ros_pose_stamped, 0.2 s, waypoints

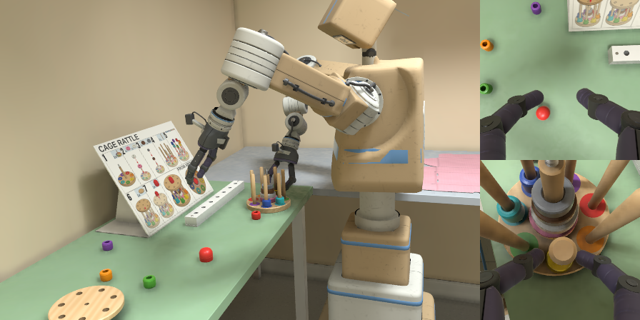R 332 -69 39, 19 50 -85, 93 -36 0, 32, tips 0 -25 146, 0 24 146. L 404 333 200, 50 0 -87, 0 -100 0, 35, tips 0 26 146, 0 -25 147. Base. Camera -118 1246 495, 39 -89 -24, -92 -38 -7
right_pose: {position: {x: 0.3324, y: -0.0688, z: 0.0392}, orientation: {x: -0.792, y: -0.545, z: -0.226, w: 0.157}}
right_gripper: {position: 0.0321}
right_thumb: {thumb_x: 0.0000, thumb_y: -0.0245, thumb_z: 0.1457}
right_index: {index_x: 0.0000, index_y: 0.0241, index_z: 0.1465}
left_pose: {position: {x: 0.4042, y: 0.3327, z: 0.2003}, orientation: {x: -0.966, y: -0.001, z: -0.258, w: 0.001}}
left_gripper: {position: 0.0345}
left_thumb: {thumb_x: 0.0000, thumb_y: 0.0258, thumb_z: 0.1457}
left_index: {index_x: 0.0000, index_y: -0.0253, index_z: 0.1467}
base: {forward: 0.0000, left: 0.0000, turn_left: 0.000}

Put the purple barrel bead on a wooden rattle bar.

right_pose: {position: {x: 0.3328, y: -0.0701, z: 0.1416}, orientation: {x: -0.792, y: -0.545, z: -0.226, w: 0.157}}
right_gripper: {position: 0.0322}
right_thumb: {thumb_x: 0.0000, thumb_y: -0.0238, thumb_z: 0.1456}
right_index: {index_x: 0.0000, index_y: 0.0243, index_z: 0.1464}
left_pose: {position: {x: 0.5004, y: 0.3916, z: 0.1389}, orientation: {x: -0.963, y: -0.054, z: -0.265, w: 0.014}}
left_gripper: {position: 0.0422}
left_thumb: {thumb_x: 0.0000, thumb_y: 0.0296, thumb_z: 0.1457}
left_index: {index_x: 0.0000, index_y: -0.0293, index_z: 0.1466}
base: {forward: 0.0001, left: -0.0001, turn_left: 0.000}
